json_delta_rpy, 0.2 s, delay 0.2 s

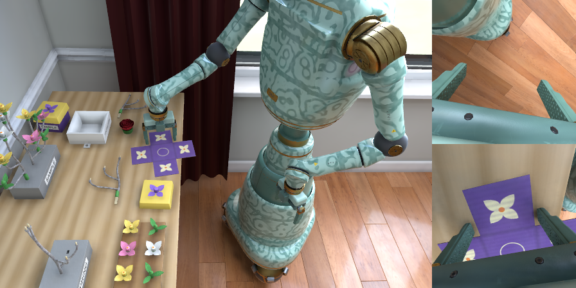R 481 -217 792, 0 0 -100, -97 23 0, 98. L 157 220 692, -1 0 -100, 0 100 0, 110. Base. Camera 773 761 1752, -35 -63 -70, -89 45 4

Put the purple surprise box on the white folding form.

{"right": {"grip": 0.82}}
